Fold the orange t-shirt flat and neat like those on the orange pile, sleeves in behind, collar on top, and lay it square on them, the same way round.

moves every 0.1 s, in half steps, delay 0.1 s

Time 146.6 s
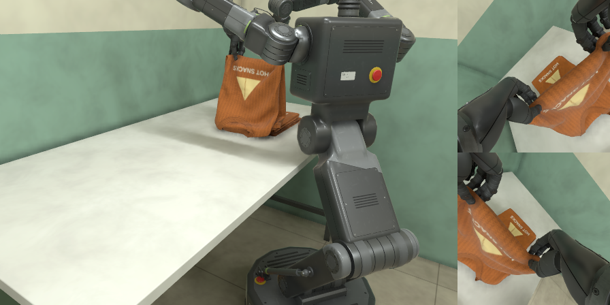C522 R552544616495599487532514594004t512539623i522557626m504558625r487553622l472553609e618475623 L512544640491599489435486425003t520459623i521440625m504443625r487447622l472445609e473484556

R528538538 L529538537e521514544
R530540539e526536529 L528540538e521516544
R530540539e528538529 L528538538e522518545
R530540539 L530540539e523520543
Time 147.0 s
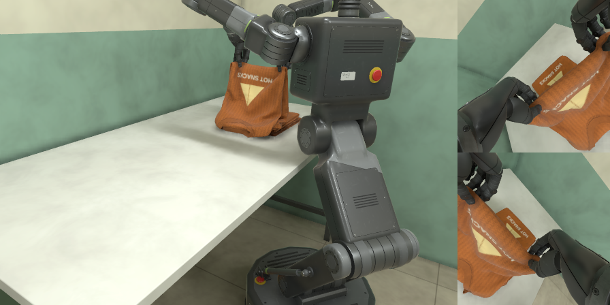C522 R558554625495599487532514594004t512539623i522557626m504558625r487553622l472553609e625483630 L518554650491599489435486425003t520459623i521440625m504443625r487447622l472445609e479488568

R528542538 L530542539e525524544
R529542537 L528542538e526526542
R527542536 L527540536e526530542
R528542538 L529542537e528530538
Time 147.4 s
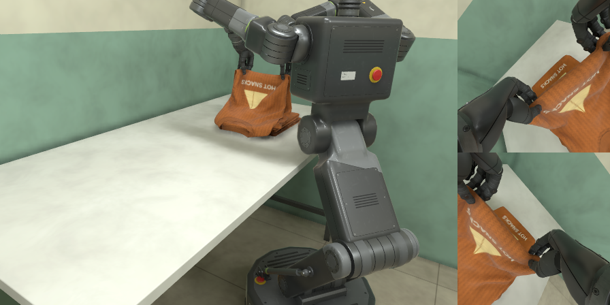C522 R563562633495599487532514594004t512539623i522557626m504558625r487553622l472553609e629487633 L523562658491599489435486425003t520459623i521440625m504443625r487447622l472445609e483492575

R528542538 L528542538e531532540
R527544536 L526544537e532534538
R527544536 L527544536e533536537
R525542535 L525542535e532540534
